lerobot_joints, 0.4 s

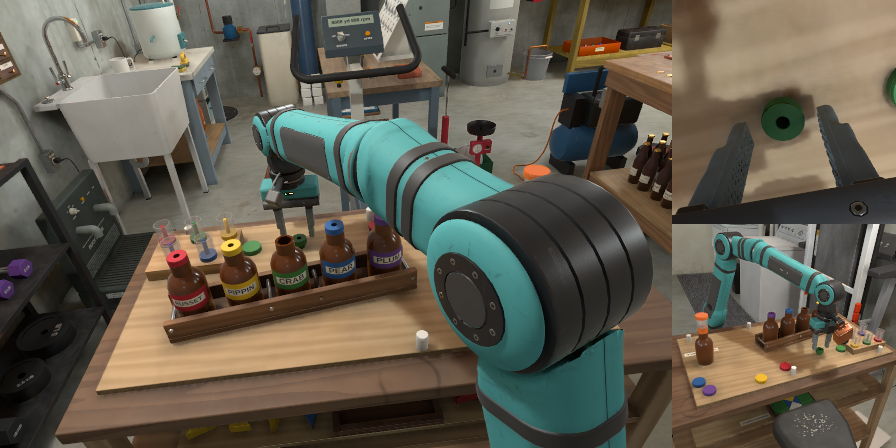R joints -36 14 87 0 78 26, 661 437 52, 0 0 -100, -18 98 0, 48. Camera -32 201 553, 81 18 -56, 15 -98 -8
{"j1.pos": -36.1, "j2.pos": 14.4, "j3.pos": 87.0, "j4.pos": -0.3, "j5.pos": 78.3, "j6.pos": 25.8, "grip.pos": 44}

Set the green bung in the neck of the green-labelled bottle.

{"j1.pos": -36.1, "j2.pos": 14.6, "j3.pos": 88.3, "j4.pos": -0.3, "j5.pos": 76.8, "j6.pos": 25.8, "grip.pos": 44}
